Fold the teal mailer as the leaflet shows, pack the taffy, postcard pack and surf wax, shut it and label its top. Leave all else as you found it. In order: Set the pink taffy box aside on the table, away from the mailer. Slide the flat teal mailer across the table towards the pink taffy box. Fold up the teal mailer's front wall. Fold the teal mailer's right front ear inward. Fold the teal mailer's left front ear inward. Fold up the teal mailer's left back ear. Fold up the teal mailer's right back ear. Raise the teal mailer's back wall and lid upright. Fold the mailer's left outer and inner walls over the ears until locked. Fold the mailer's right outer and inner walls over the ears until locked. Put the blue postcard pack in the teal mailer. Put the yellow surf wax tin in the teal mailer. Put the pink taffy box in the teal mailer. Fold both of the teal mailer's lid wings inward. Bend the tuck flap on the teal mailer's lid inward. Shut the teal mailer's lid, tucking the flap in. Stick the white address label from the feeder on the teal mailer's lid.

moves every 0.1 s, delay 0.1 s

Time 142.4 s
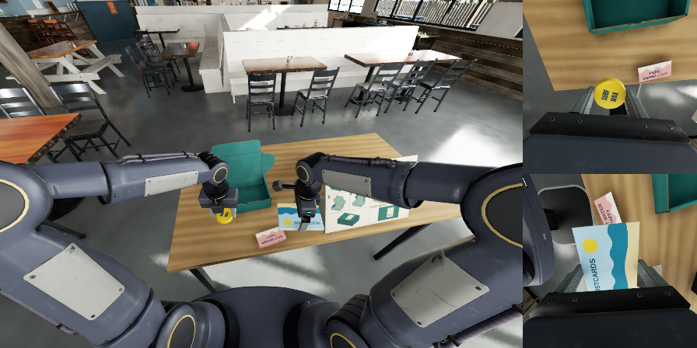C546 R535637330500600500499500600099e570537273 L470637330500600500600500501056e426541276 E500546

B534473547
B530476541
B526479536
B520483529
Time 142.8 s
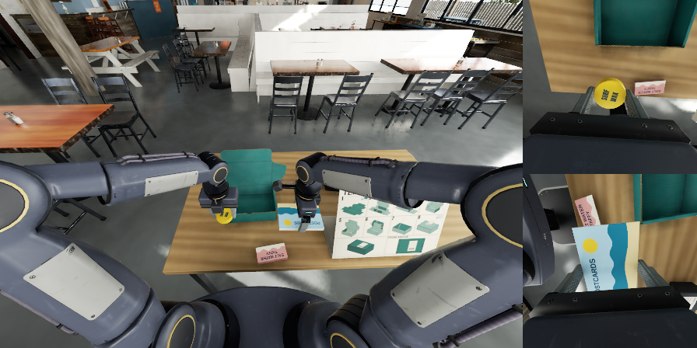C546 R535637330500600500499500600099e571537275 L470637329500600500600500501056e427541276 E500546

B516487522
B511491515
B506494509
hold
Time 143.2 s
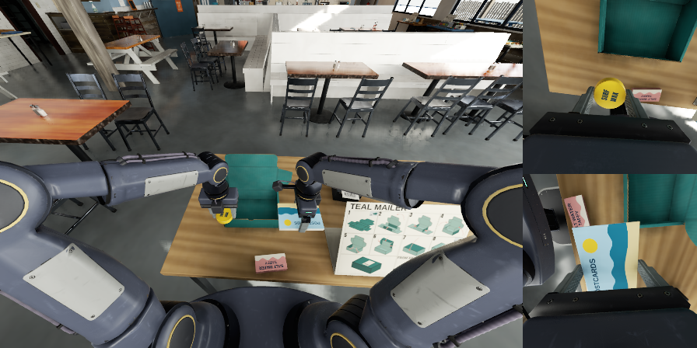C546 R535637329500600500499500600099e571537273 L470637329500600500600500501056e426541276 E500546

hold
hold
hold
hold
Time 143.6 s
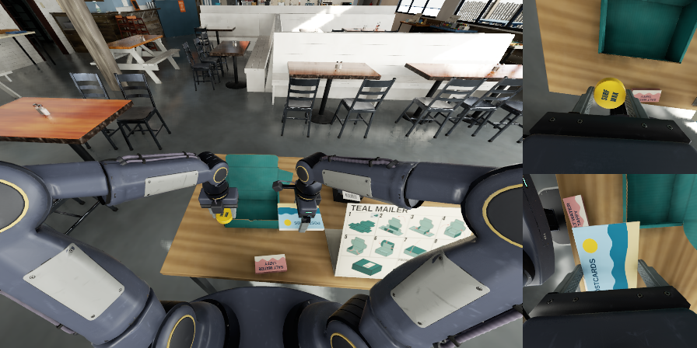C546 R535637330500600500499500600099e571537273 L470637330500600500600500501056e426541276 E500546

hold
R481500511 L480505510
R463501524 L461511521
R456508529 L454516526
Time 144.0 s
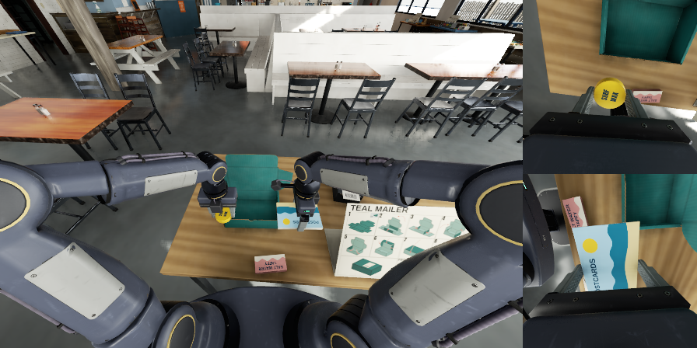C546 R529637334500600500499500600099e565538280 L464639333500600500600500501056e424542278 E500546

R458515527 L454517526
R461520525 L456518524500501500500
R462524524501501501500 L456520524
R463527524 L458524523
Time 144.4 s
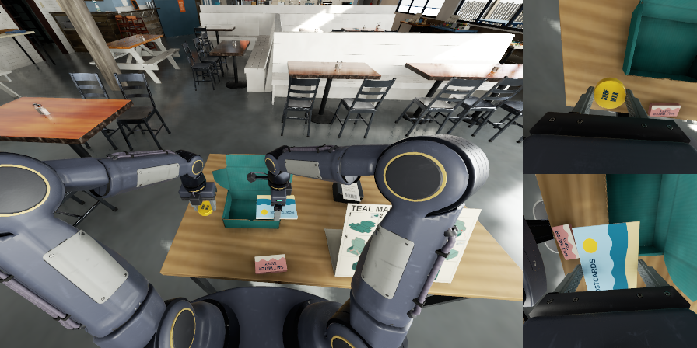C546 R511644346500600500500500600099e551545296 L444647344501600499600499500056e420546284 E500546

R464527524 L464525520501500501500
R465527524 L479516511
R467526522 L494505503
R481515512
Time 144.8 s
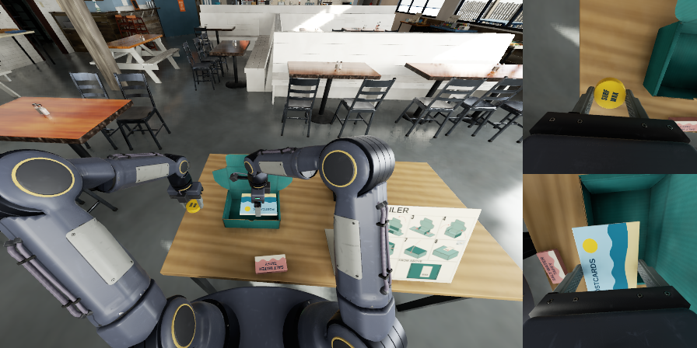C546 R493659357500600500500500600099e537556308 L431656351500600500600500500056e417551289 E500546

R494504503
hold
hold
hold
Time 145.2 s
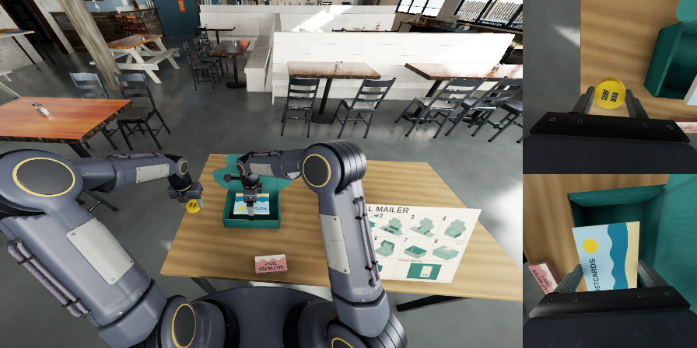C546 R491660358500600500500500600099e536558309 L432656351500600500600500500056e417550289 E500546

hold
R502498498
L502499500
R501498499
L501499499
hold
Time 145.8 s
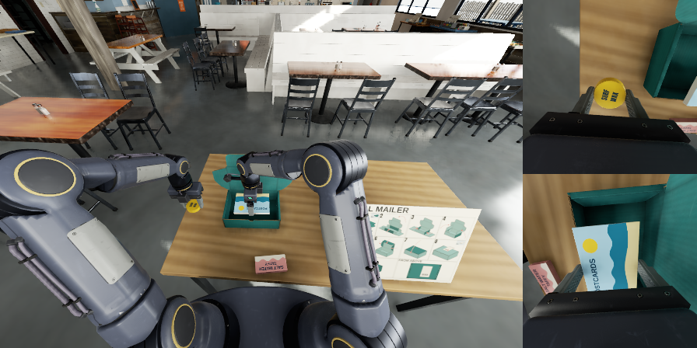C546 R492660358500600500500500600099e536558309 L432656351500600500600500500056e417551289 E500546

R501499499
R501506503
R501518511500501500500
R502528513
R502532507
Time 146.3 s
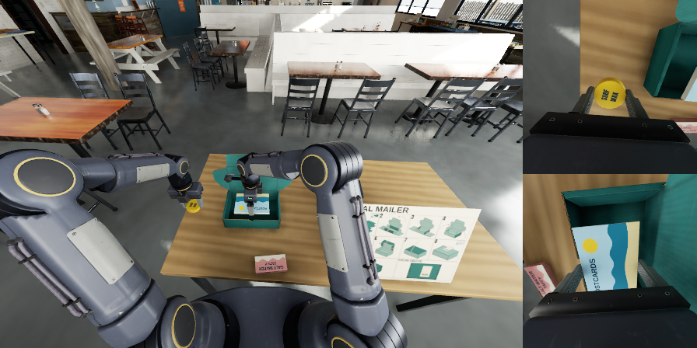C546 R492667362500600500501500600099e534563313 L432656351500600500600500500056e417551289 E500546

R501534502
R500533500501501500500
R501529500
R501519499500500500500
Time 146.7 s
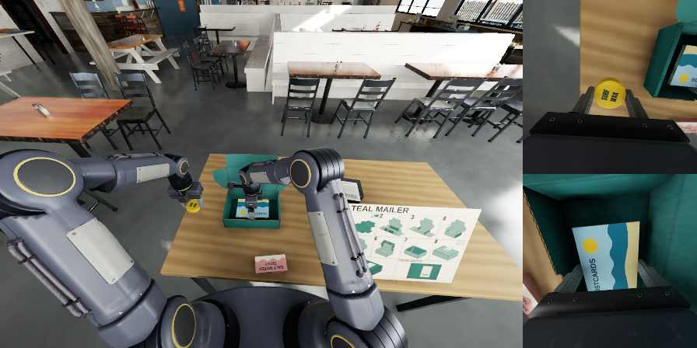C546 R492681363500600500502500600099e530571319 L432656351500600500600500500056e417550289 E500546

R501509499
R501505499
R501503499500500500511
hold
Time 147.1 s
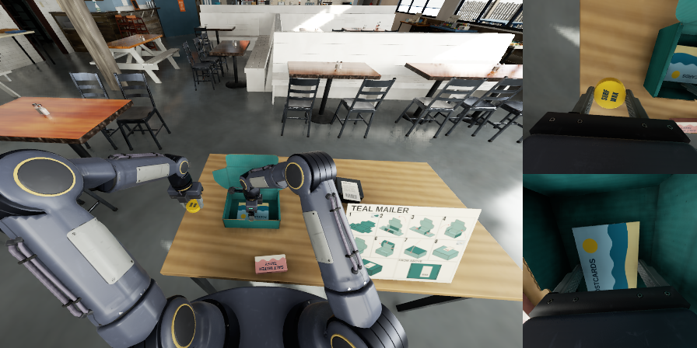C546 R492685363500600500502500600099e530573320 L432656351500600500600500500056e417551289 E500546

R501501499
hold
hold
hold
R501483499
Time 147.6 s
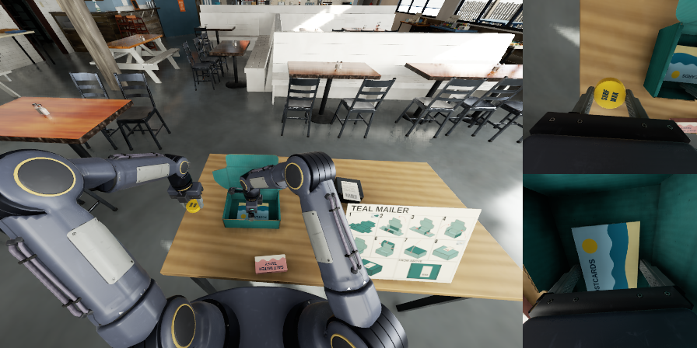C546 R492686363500600500502500600110e530573320 L432656351500600500600500500056e417551289 E500546

R500466499
R500460499
R501461499 L504499499
R501457499500500501500e507480485 L520499502
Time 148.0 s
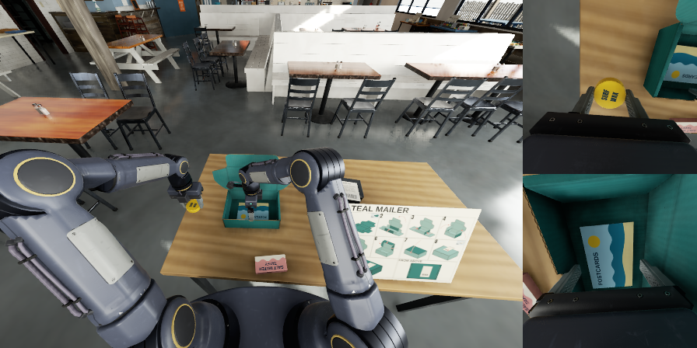C546 R492672363500600500502500600110e534564315 L432656351500600500600500500056e418550289 E500546

R501451499 L537499505500501500500
R502447498500500501500 L545498506
R504448495500500501500 L545498506
R509451488500500502500 L545499506
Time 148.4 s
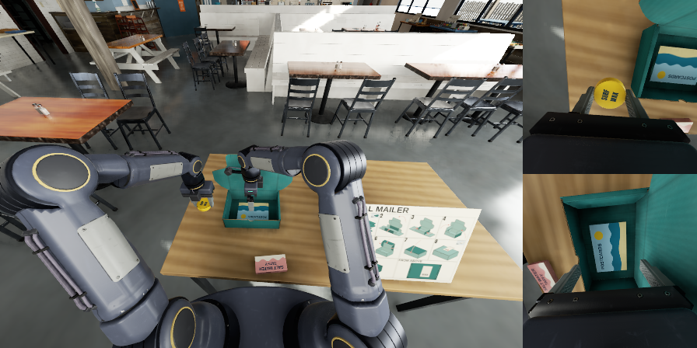C546 R492648362498600501502500600110e538555307 L449655354500600500600500499056e424551295 E500546

R516458479500500502460 L545500506e516507519
R524471469500500501460 L546502506
R530485463499500501460 L544505506
R533493459 L545508506
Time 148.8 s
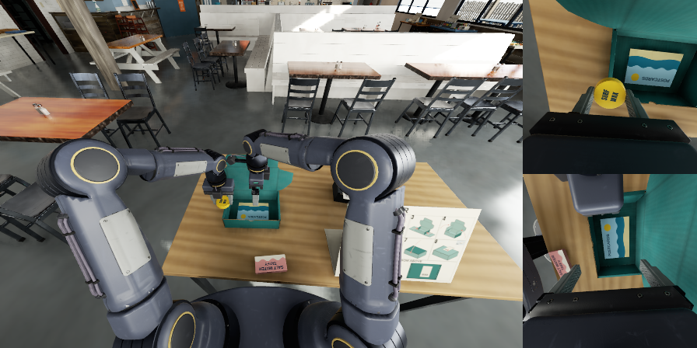C546 R500635352496600501502499600110e551544294 L467657357500600500600500499056e432554304 E500546

R533498459500500501460 L540509505501501500500
R533500459500500501460 L524505503
R533500458499500501466
R533500458499500501500
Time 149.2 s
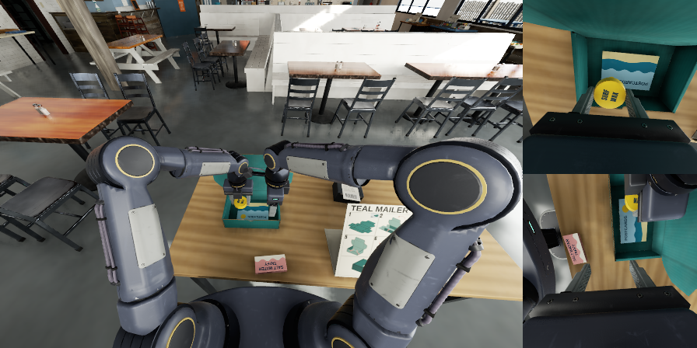C546 R515634334494600501502499600066e564538279 L480660359500600500600500498056e439557309 E500546

R533499463499500501500
R533497483500500501500 L500500499
R531496506500500501500
R520495529499500501500
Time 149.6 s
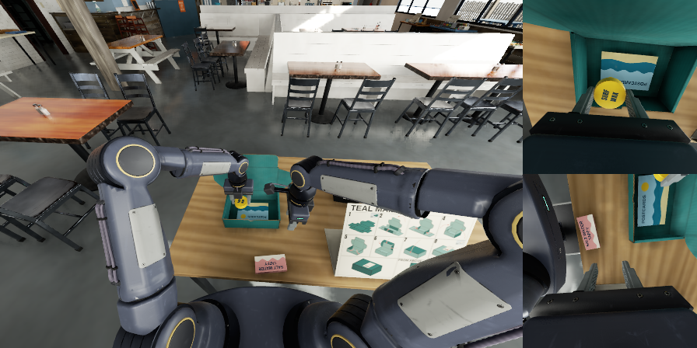C546 R531633325491600501502499600044e574537268 L480660359500600500600500498056e438557309 E500546

R509494545499500501500
R502495551500500501500
R501495551
R502494551501500501500
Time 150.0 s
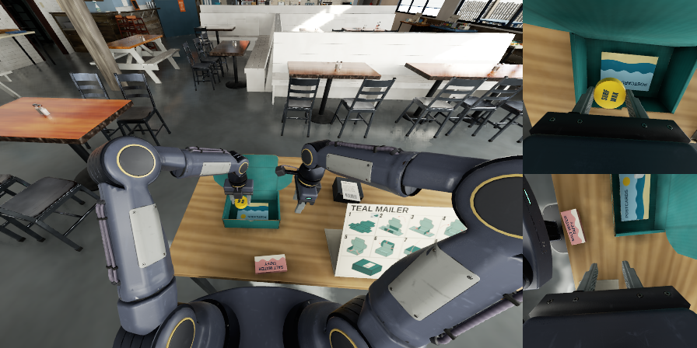C546 R533631344490599500502501600044e569540282 L480660359500600500600500498056e439557309 E500546

R501494550501500502500
R501495551
R501495551500500501500
R501495550500500501500e485523538
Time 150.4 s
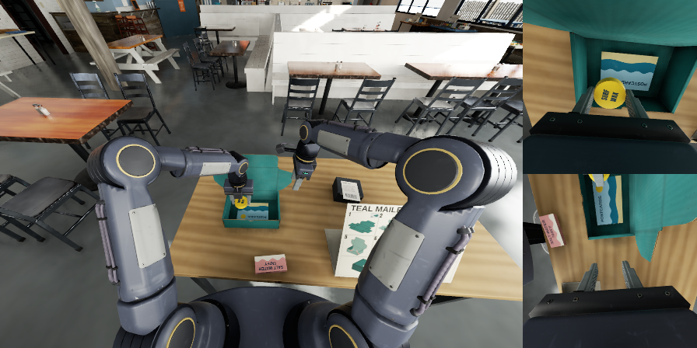C546 R534629366488599500502501600044e564547298 L480660359500600500600500498056e439557309 E500546

R501495546501500502500
R500496528
hold
R500499499
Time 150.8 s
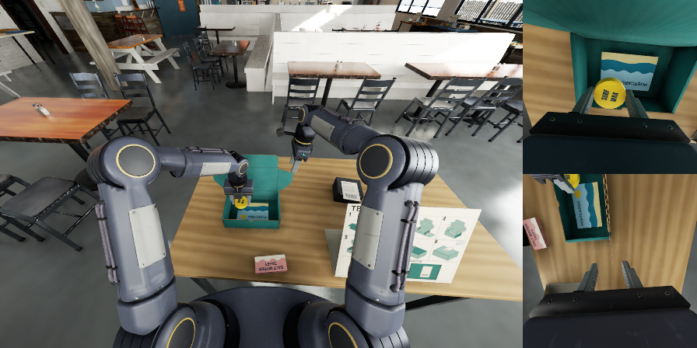C546 R534628382486599499502501600044e561554307 L480660359500600500600500498056e439557308 E500546

hold
hold
R500499499
R499499499 L499499499
hold
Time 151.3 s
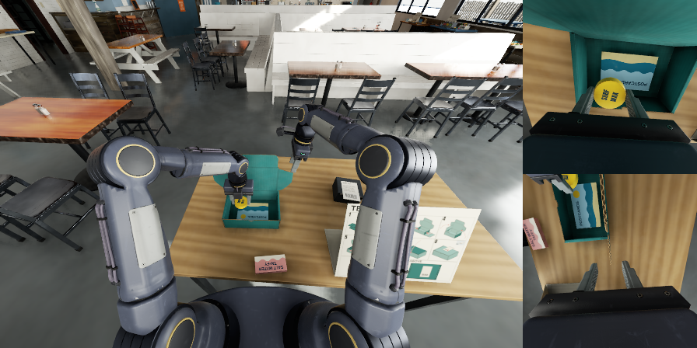C546 R534628382486599500502500600044e561554307 L480660359500600500600500498056e438557309 E500546

R499499499
hold
hold
L500510507
L500522513500499500500
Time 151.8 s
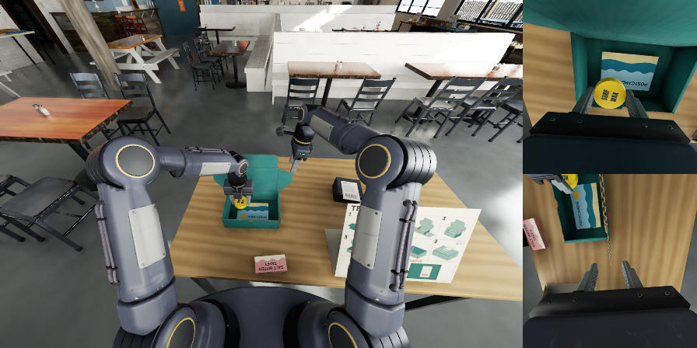C546 R534628383486599500502500600044e561554308 L480663361500600500600500498056e439558310 E500546

L500529510
L500529504
L500528500
L500528499
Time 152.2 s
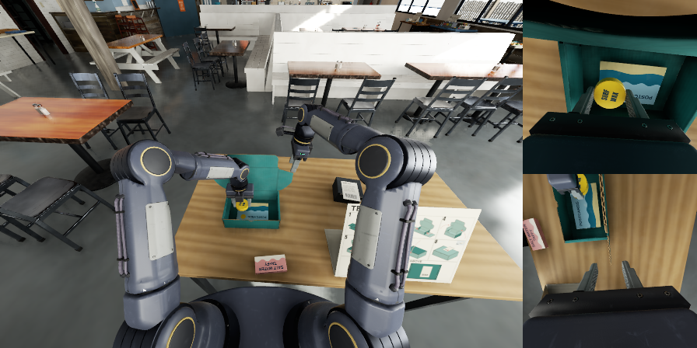C546 R534628382486599500502500600044e561554307 L480676363500600500600500499056e442565317 E500546

L500522499
L500514499
L500507499
L500504499500500500514
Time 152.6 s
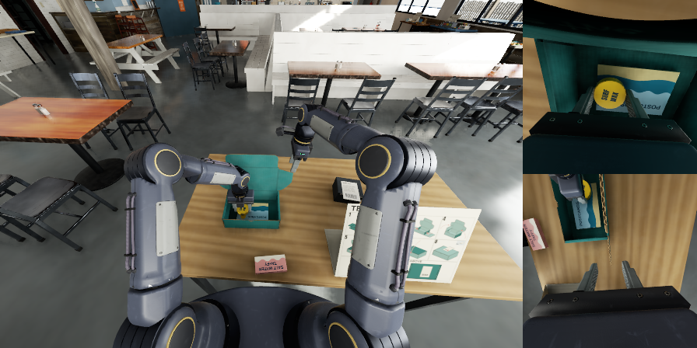C546 R534628382486599500502500600044e561554307 L480682363500600500600500499056e443569320 E500546

hold
L500500500
hold
hold
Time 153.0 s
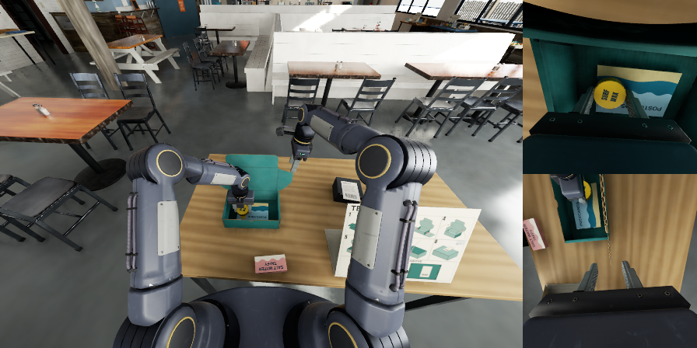C546 R534628382486599500502500600044e561554307 L480683363500600500600500499070e443569320 E500546

hold
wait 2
L500486498
L500473498
L500467498e492487488
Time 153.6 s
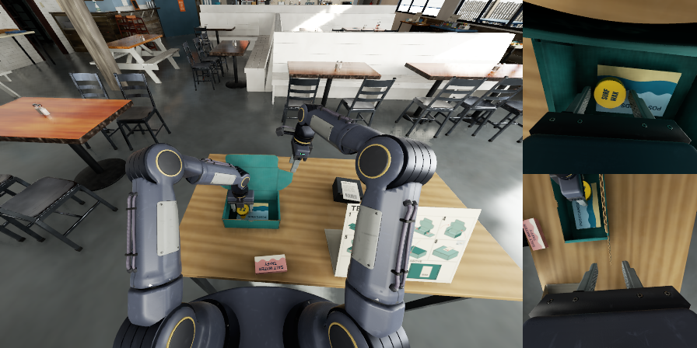C546 R534628382486599500502500600044e561554307 L480677363500600500600500499070e442566317 E500546

L502469495500502500500e492488488
L509471481500513500500
L518474465500525500500
L522477457500531500500
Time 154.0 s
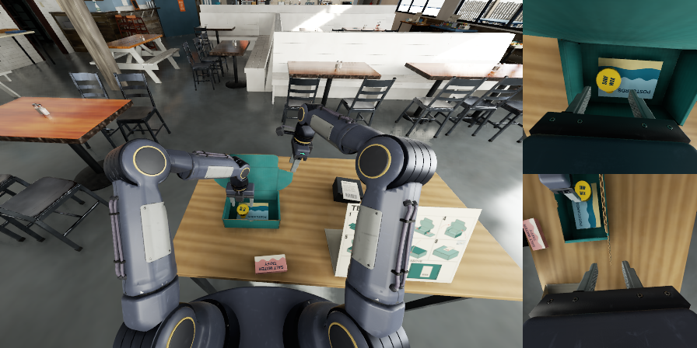C546 R534627382486599500502500600044e561554307 L483665358500600501599500485070e440558310 E500546

L523482456499532500518
L524488454499532500500
L524494453500531500500
L524499453500531500500
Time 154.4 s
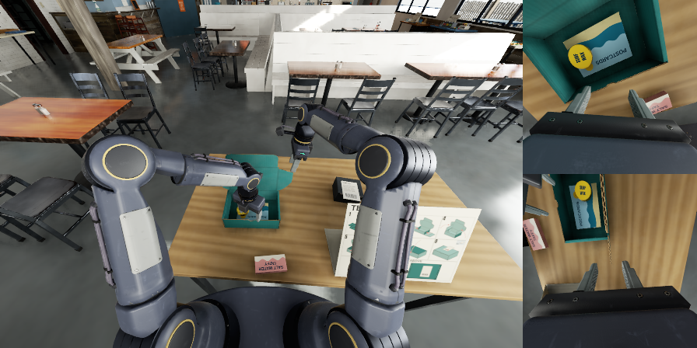C546 R534627382486599500502500600044e561554308 L493658338500600500580500440079e440552304 E500546

L525504452500532500500
L524512453499532500500e515503508
L523518455499532500500e520508513
L522523457500532500500e527511514
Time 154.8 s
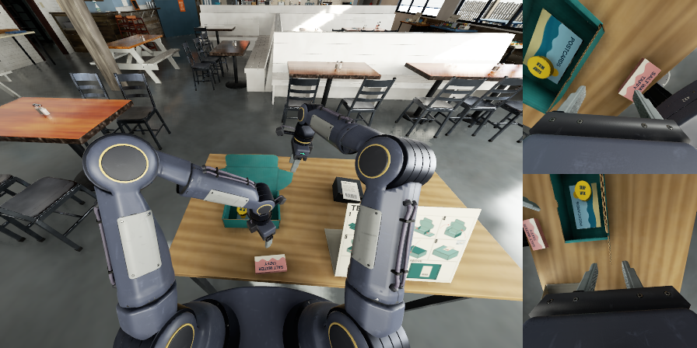C546 R534628383486599500502500600044e561554308 L504662318500600500542500409088e447553306 E500546

L520523461500529500500
L512515475500518500500
L503504492
hold
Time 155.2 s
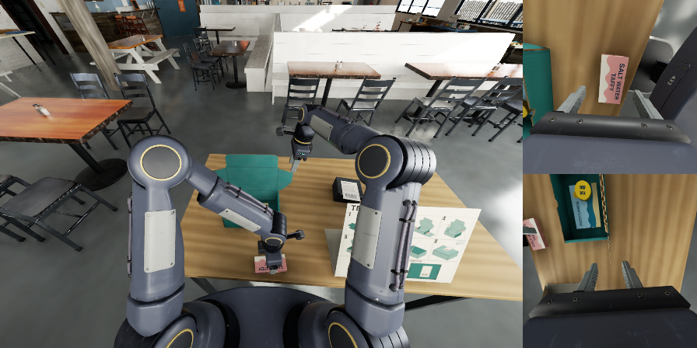C546 R533628383486599500502500600044e560554308 L511670305500600501509501400088e456556309 E500546

hold
L500513499
L501526499
L501526499
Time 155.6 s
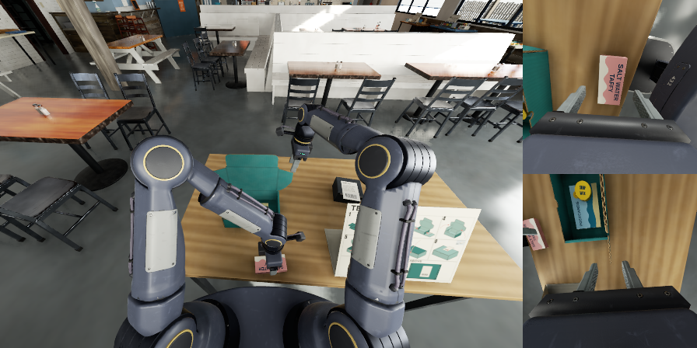C546 R534628383486599500502500600044e561554308 L511676305500600500510500400088e460558312 E500546

L500520499
L499516499
L499514499
L500511499
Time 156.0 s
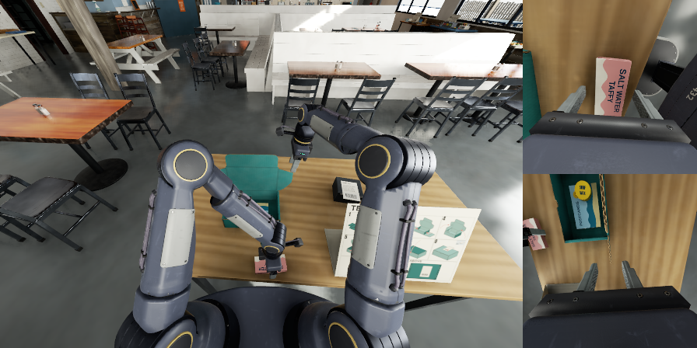C546 R533628383486599500502500600044e561554308 L511683305500600500510500400088e465562314 E500546

L500508500
hold
hold
L499499499500500500465
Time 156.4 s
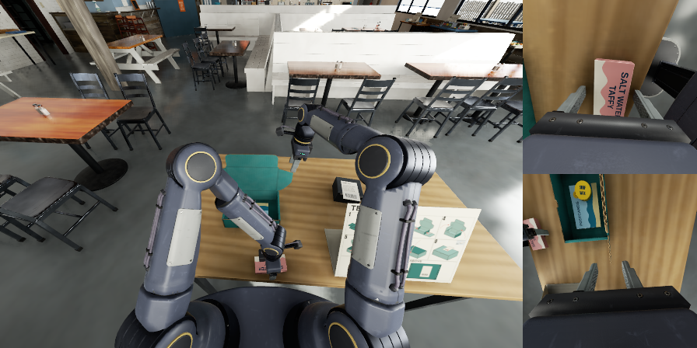C546 R533628383486599500502500600044e561554308 L511686305500600500510500400088e467564315 E500546

L499500499
hold
hold
hold
